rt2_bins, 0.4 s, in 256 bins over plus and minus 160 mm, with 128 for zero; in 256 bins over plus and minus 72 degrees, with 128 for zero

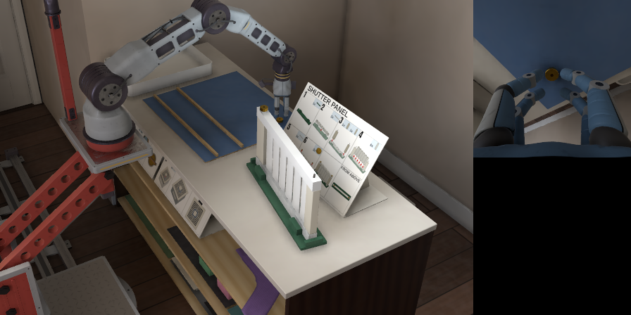R 936 5 55, 0 0 -100, 53 85 -1, 25, tips 18 -20 147, 18 21 147, -18 20 147, -18 -20 147. Base. Camera -318 -1787 1404, 41 70 -58, 86 -51 0

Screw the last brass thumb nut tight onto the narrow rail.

0 128 127 119 128 128 128 203 128 128 128 128 128 128 128 128 128 128 128 128 128 128 128
